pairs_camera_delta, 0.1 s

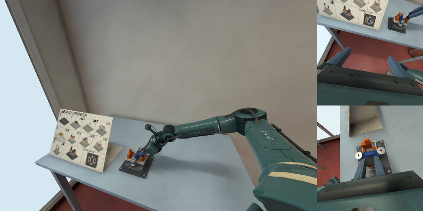R -87 252 576, -65 60 46, 29 -37 89, 23. L -433 296 274, 21 36 91, 96 11 -27, 110. Base. Camera 1360, 0 -92 -39

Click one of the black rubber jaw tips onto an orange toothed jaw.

R: position x=+0 y=+1 z=+0 rotation rx=-0.1 ry=+0.1 rz=-0.1 grip=+10 | L: position x=+0 y=+0 z=+0 | base forward=+0 left=+0 turn_left=+0.0
